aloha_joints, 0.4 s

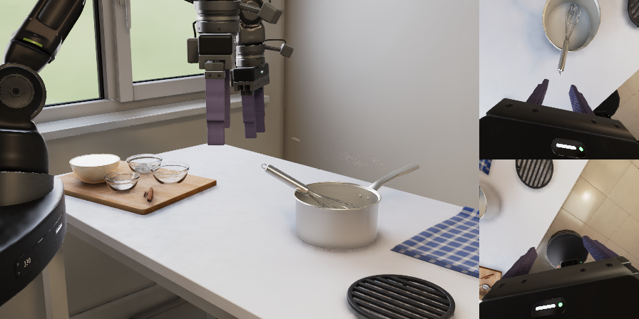R joints -46 26 -16 88 -10 77 35, 462 8 325, 0 0 -100, 0 -100 0, 110. L joints 28 19 7 88 -21 64 -32, 505 439 226, 6 -1 -100, -29 -96 0, 51. Torso joints 544. Camera 540 -910 525, -5 96 -26, 100 5 -1
[0.495, 0.323, 0.125, 1.534, -0.363, 1.121, -0.556, 0.46, -0.810, 0.461, -0.272, 1.538, -0.180, 1.350, 0.610, 1.00, 0.544]

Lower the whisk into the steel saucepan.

[0.512, 0.266, 0.120, 1.564, -0.347, 1.147, -0.588, 0.46, -0.809, 0.461, -0.272, 1.537, -0.181, 1.350, 0.609, 1.00, 0.544]
